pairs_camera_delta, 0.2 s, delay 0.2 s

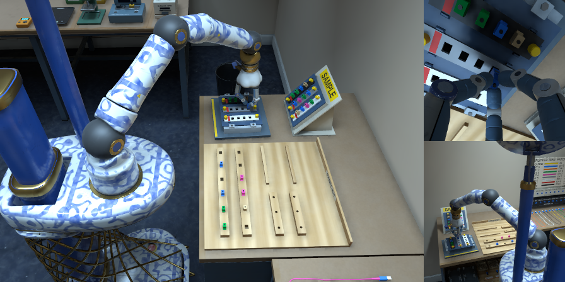R 140 -152 1383, 4 71 71, 100 -8 1, 9, tips 0 -10 146, 12 7 147, -12 6 147. Base. Camera 962, -1 -70 -71

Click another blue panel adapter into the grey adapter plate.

position x=-1 y=+2 z=+1 rotation rx=+0.5 ry=-0.5 rz=-0.2 grip=-9 thumb thumb_x=+0 thumb_y=+6 thumb_z=-3 index index_x=-8 index_y=-3 index_z=-4 middle middle_x=+8 middle_y=-4 middle_z=-4 | base forward=+0 left=+0 turn_left=+0.0
